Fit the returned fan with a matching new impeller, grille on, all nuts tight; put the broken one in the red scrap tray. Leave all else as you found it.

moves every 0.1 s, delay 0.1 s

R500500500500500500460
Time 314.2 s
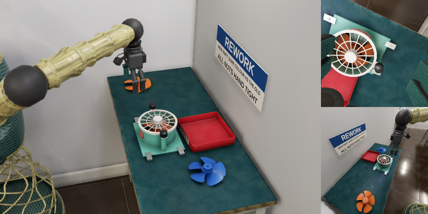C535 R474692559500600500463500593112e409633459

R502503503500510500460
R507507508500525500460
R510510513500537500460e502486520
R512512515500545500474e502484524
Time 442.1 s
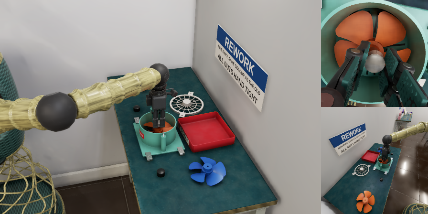C535 R499735552500600500517500401026e426655459

hold
R499500501
R499492502
R499482506e499495503
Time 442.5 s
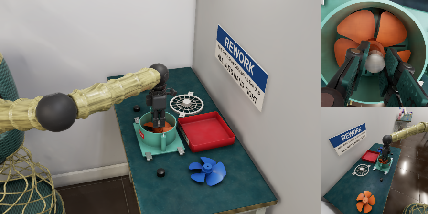C535 R498735553500600500520500402026e426656459

R498475518500506500500e502489512
R497476532500512500500e506483524
R497482545500516500500e509480535
R496490552500518500500e511481541
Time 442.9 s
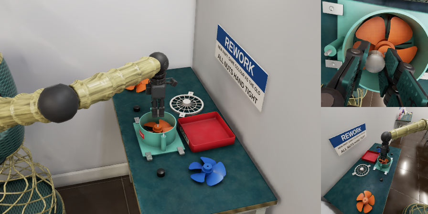C535 R498725562500600500508500400026e427651465

R496496554500519500500e512483544
R496500554500519500500e512486545
R496505552500519500500e511489545
R496510550501519499500e510492544
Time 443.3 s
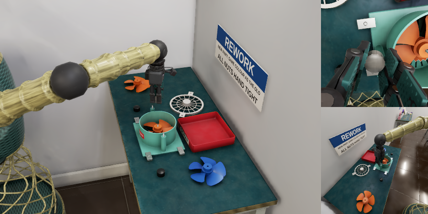C535 R496724585499600499480499402026e432644483

R496522543501518499500e510498539
R497534536500518499500e511504535
R498541531500518500500
R498543528501518500500
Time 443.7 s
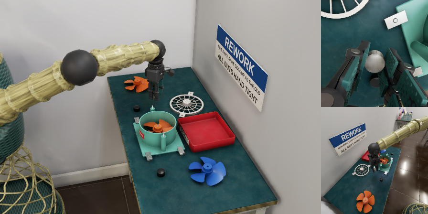C535 R495735602500600499454499411026e437642501

R498537520501512499500
R499532509
R500521502
R500513500
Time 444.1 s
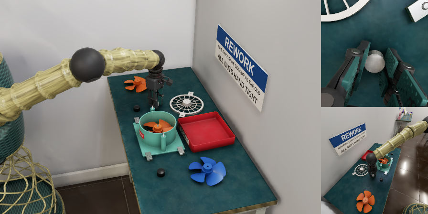C535 R495750609500600500442500419026e441646512

R499504500500500500500
R499501500
hold
hold
R500500500
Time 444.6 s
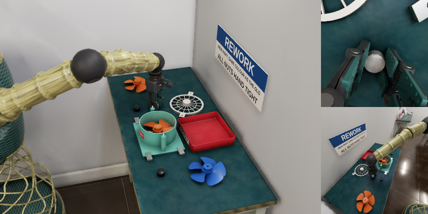C535 R494752610500600500442500419026e442647513

R500500500500500500524
hold
hold
hold
R500497500
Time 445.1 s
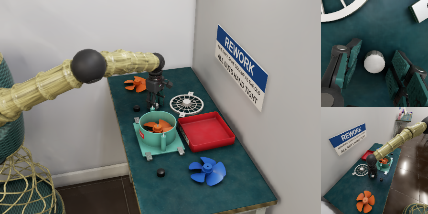C535 R494752609500600500442500419050e442647513

R500488500e499498496
R500477499e496494494
R500465494500501500500e491488489
R500458486500503500500e488484483
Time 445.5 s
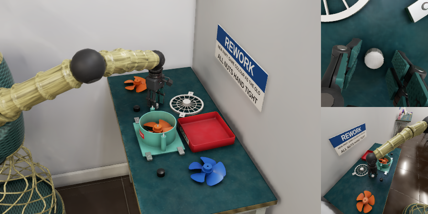C535 R495747609500600500442500419050e441646511

R501457474500506500500
R502462464500507500500
R503469456500508501500
R503477451500508501500e484494460
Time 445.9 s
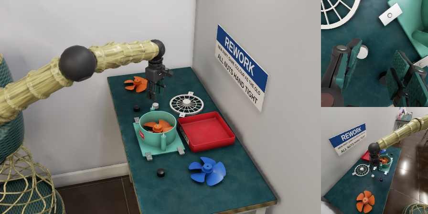C535 R495730599500600500436500423050e434638501

R504487447499508500500e485499457
R504495446499508500500e485502458
R504499444499509500500e485504459
R503501446499508500500e485506460
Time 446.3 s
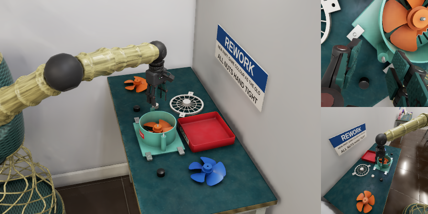C535 R497723577500600500427500431050e427637483

R503507451500507500500
R502516460500505501500
R501522476499503501500
R501522489
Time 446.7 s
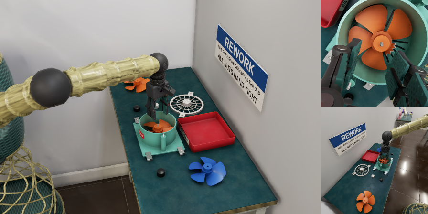C535 R498727556500600501421501439050e422641467

R500513498
R499504500
hold
hold
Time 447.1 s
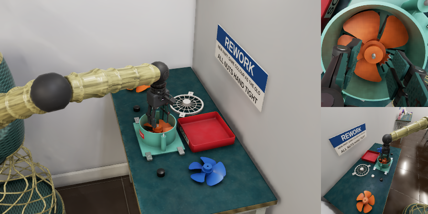C535 R498733553499600500420500440050e422643466

R500505502
R499510502
R499514502e504507499
R499514502500500499494
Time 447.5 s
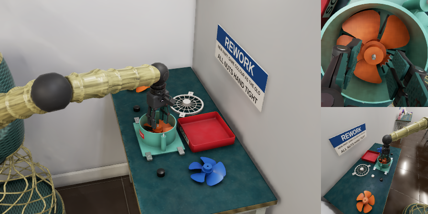C535 R498735553499600500420499440050e423643466

R499512501
R499509501
R499505500
R500503500
